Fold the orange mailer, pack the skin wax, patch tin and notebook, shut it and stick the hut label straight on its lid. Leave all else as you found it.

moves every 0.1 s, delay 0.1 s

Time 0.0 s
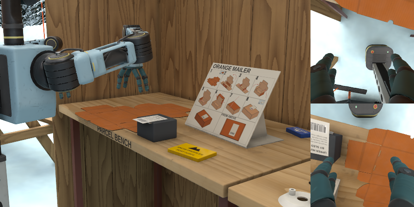C512 R474562641500600500426500567112t519434631i519566631m481566631r481434631e484517566 L387574668500600500574500433111t519566631i519434631m481434631r481566631e312530663

R500499498 L500499499
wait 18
R500497499 L500497498
R500490499e499491501 L500490498e501491501
R500482498e499482501 L500481498e501482501
R500476498e500477501 L500476498e501476501
R500478498e500478501 L500477498e501477501
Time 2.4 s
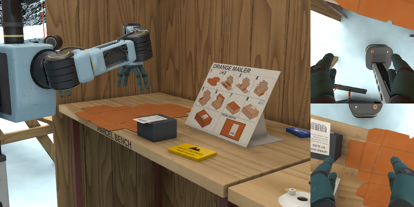C512 R474559641500600500426500567112t519434631i519566631m481566631r481434631e483515566 L387571668500600500574500433111t519566631i519434631m481434631r481566631e312527663

R500485498 L500485498e501483500
Le501493501
hold
hold
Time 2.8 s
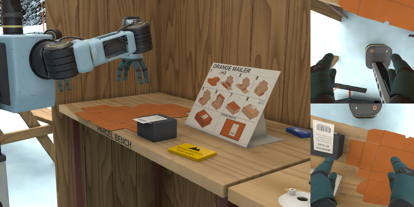C512 R474554641500600500426500567112t519434631i519566631m481566631r481434631e484509566 L387566668500600500574500433111t519566631i519434631m481434631r481566631e312521663

hold
hold
R509505487502500499500t500509500i500491500m500491500r500509500 L503499500501509499500t500490500i500510500m500510500r500490500
R520512474504500497500t500512500i500488500m500488500r500512500 L506499502502519499500t500488500i500512500m500512500r500488500
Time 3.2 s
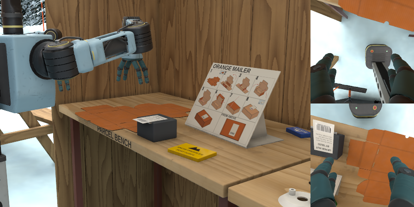C512 R474554641500600500426500567112t519434631i519565631m481565631r481435631e484509566 L387565668500600500574500433111t519566631i519434631m481434631r481566631e312521663

R535522456506501495500t500511500i500489500m500489500r500511500 L512500504503532498500t500489500i500511500m500511500r500489500
R545529443507501494500t500511499i500490499m500490499r500510499e536512434 L516500505504542497500t500491500i500510500m500510500r500490500
R551533435508501493500t500511499i500489500m500489500r500511500e533515422 L518500506504550496500t500492501i500512502m500512502r500488502
R551534434508501493500t500511493i500489496m500489496r500511496e525516420 L518499507504554496500t500497500i500503500m500503500r500497500
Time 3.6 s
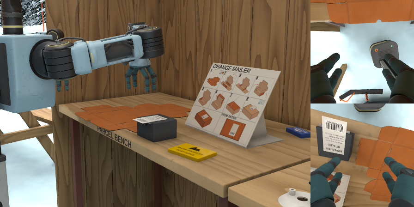C512 R486561628506600507426500567085t519450631i519551631m481552631r481449631e493512552 L391566670503600502545501411086t519551631i519448632m481448632r481552632e313522664

R544529442507501493500t500514486i500488489m500488489r500511489e515514431 L518499508505555496500t500494500i500510500m500510500r500490500
R535524454505500494500t500516483i500485484m500485484r500515484 L519500508505556496500t500481499i500529497m500529497r500471497
R522515471503500496500t500513486i500485484m500485484r500515484 L519501509505556496500t500495500i500506500m500506500r500494500e510500504
Rt500509491i500488488m500488488r500512488 L519501509504557496500t500507499i500491499m500491499r500509499
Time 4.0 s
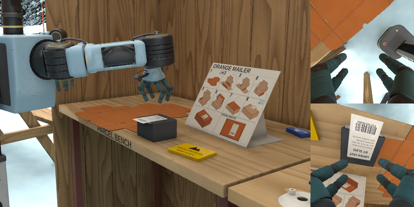C512 R500571610513598515427499568050t519469616i519535620m481535620r481465620e500517527 L397566672509600503484505401055t519538632i519466632m481466632r481534632e316522665

Rt500503497i500492492m500492492r500508492 L519500510505556497500
Rt500502498i500497496m500497496r500503496 L519500509507556499500
Ri500498498m500498498r500502498 L519500509509556501500t500502500
Rt500504497i500495498m500495498r500505498 L520500508511556503500
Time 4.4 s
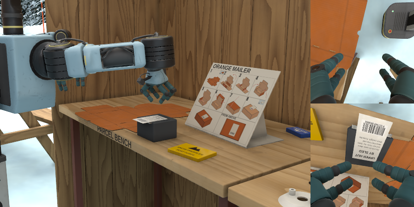C512 R502572608514598516427500568035t519475610i519525610m481525610r481474610e500518523 L404566676513599502429511431079t519548631i519453631m481453631r481547631e320522667

Rt500500499i500500499m500500499r500501500 L520500508512556504500e523496506
Rt500499501 L520500508512555504500
Rt500498501i500502500m500502500r500498500 L519500508513555504500
L519500508513555504500
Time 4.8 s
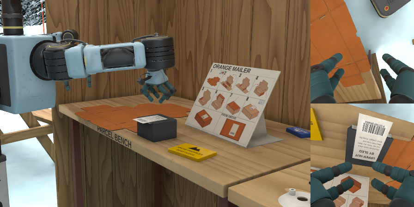C512 R502572608514598516427500568033t519475609i519525609m481525609r481476610e500518523 L411566679511599507401512488080t519549631i519452631m481452631r481548631e328521669

L519500507512554504500
L518500507512551504500
L515500506510543504500
L511500505508534503500
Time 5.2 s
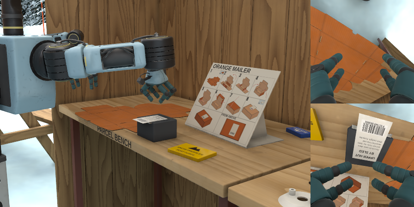C512 R502572608514598516427500568034t519475609i519525609m481525609r481475610e500518523 L417567682513598513412505548080t519549631i519452631m481452631r481548631e334521670

L507500502505521502500
L503499501503511500500
hold
L499499499
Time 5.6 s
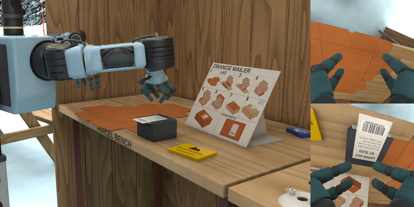C512 R502572608514598516427500568034t519475609i519525609m481525609r481475610e500518523 L420567683514598515427500568080t519549631i519452631m481452631r481548631e336522670

L499500499500500500500
L499500499
hold
hold
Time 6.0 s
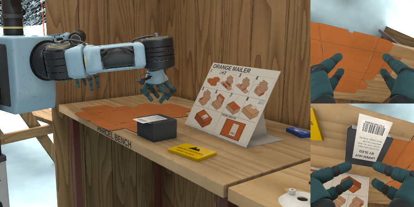C512 R502572608514598516427500568034t519475609i519525609m481525609r481475610e500518523 L420567683514598515427500568080t519549631i519452631m481452631r481548631e336522670

R499499498 L498499498
hold
hold
L499499499
hold
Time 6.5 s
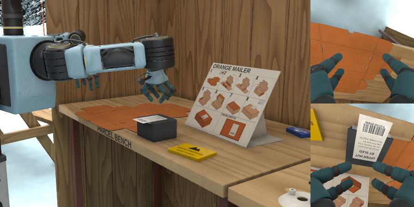C512 R502572608514598516427500568034t519475609i519525609m481525609r481475610e500518523 L419567683514598515427500568080t519549631i519452631m481452631r481548631e335522670

hold
B500503499
B502510496
B504521491
B506533485
B507544481
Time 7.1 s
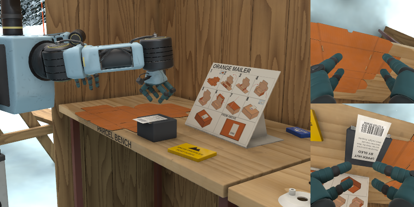C512 R501572609514598516427499569034t519475609i519525609m481525609r481475610e498518525 L419566685514598516428499569080t519549631i519452631m481452631r481548631e335522674

B509553478
B510559475
B512563472
B512565471
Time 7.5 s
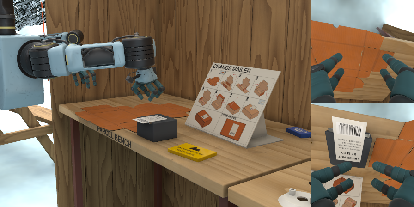C512 R491572618515598515432500573034t519475609i519525609m481525609r481475610e483518534 L414567699515598514432500573080t519549631i519452631m481452631r481548631e329522693

B512566472
B511564473
B510559475
B509552477
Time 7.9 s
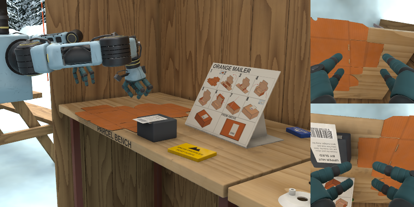C512 R480572631516598513438500578034t519475609i519525609m481525609r481475610e465518547 L410567718516598513438500578080t519549631i519452631m481452631r481548631e325522718

B508543481
B506534485
B504523490
B501511495
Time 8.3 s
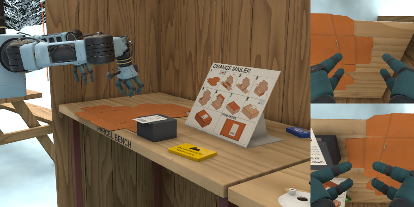C512 R473572640517598512442500582034t519475609i519525609m481525609r481475610e453518557 L407567731517598512443500582080t519549631i519452631m481452631r481548631e323522735

hold
hold
hold
hold
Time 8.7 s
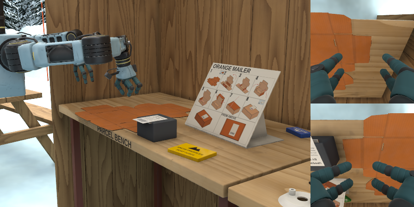C512 R472572641517598512443500582034t519475609i519525609m481525609r481475610e451518558 L407566732517598512443500582080t519549631i519452631m481452631r481548631e323522738

hold
hold
L499499499
hold
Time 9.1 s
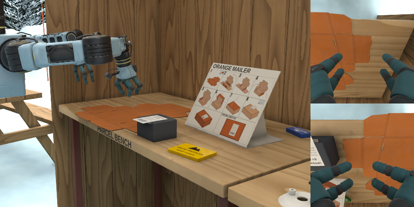C512 R472572641517598512443500582034t519475609i519525609m481525609r481475610e451518558 L407567732517598512443500582080t519549631i519452631m481452631r481548631e323522738

hold
hold
hold
R509506504501500498500 L507507507501500498500
R521514508503500496500 L516514515503500495500
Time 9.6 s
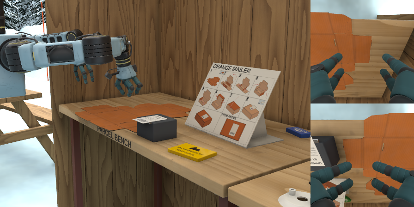C512 R472572641517598512443500582034t519475609i519525609m481525609r481475610e451518558 L407567732517598512443500582080t519549631i519452631m481452631r481548631e323522738

R536524514505500493500 L528524525505500493500
R546530518507500491500 L536531532506500491500
R552534520507500489500 L540535536507500489500
R554535521508501488500 L542538537508500488500
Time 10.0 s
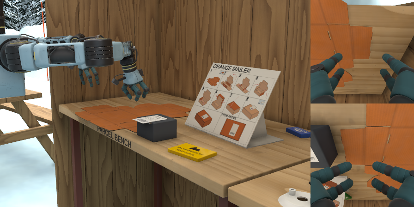C512 R481578645523596516443500582034t519475609i519525609m481525609r481475610e452521561 L415573739523596516443500582080t519549631i519452631m481452631r481548631e326524737

R555536521508501487500e503517525 L542538538509500487500
R555536521508501487500e502518527 L542538538509501487500e526518492
R553536520508500488500e501519530 L540537537508501488500e528517490
R548535519507500489500 L537537533508500489500
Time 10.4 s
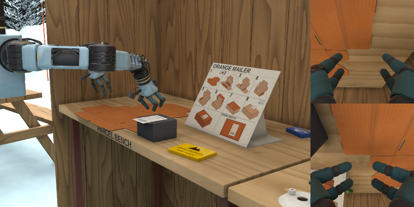C512 R500590653534591524444500583034t519475609i519525609m481525609r481475610e453527569 L429585752535591523443500582080t519548631i519452631m481452631r481548631e334530736

R533537513506500491500 L525538522506500492500
R516536507 L513537510
R497526502 L501526495502500497500
R482514501 L491514487
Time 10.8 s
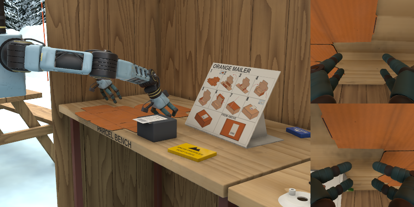C512 R513602658543586529444500583034t519475609i519525609m481525609r481475610e453534577 L440598761543586529444500583080t519548631i519452631m481452631r481548631e341536733

R468504503 L476504490
R455503508 L460503499
R446503512 L448503510
R439503515 L440503515
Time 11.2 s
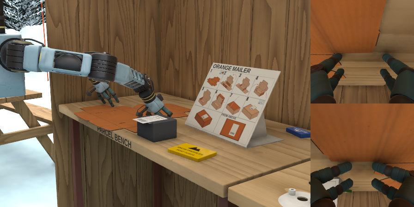C512 R505605659544585530444500583032t519475609i519524608m481525609r481475610e453535575 L434601758544585530444500583081t518549631i519451631m481452631r481548631e335537734

R435503516t500499501i500502502e500500503 L436503516
R437503515i500503502e500500507 L437504514
R450503508 L450503507t501501500
R466503501t500499501i500504502 L466503500
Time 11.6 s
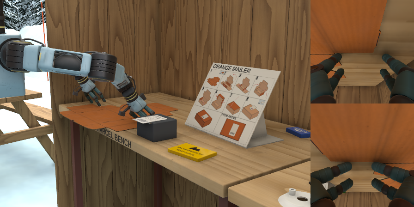C512 R485605663544585530444500583032t519475609i519523608m481525609r481475610e453534575 L415601763544584530444500583081t518548631i519450631m481452631r481548631e316535737

R481503497i500504503 L482503497
Rt500499501 Li500502500
L496503498
hold
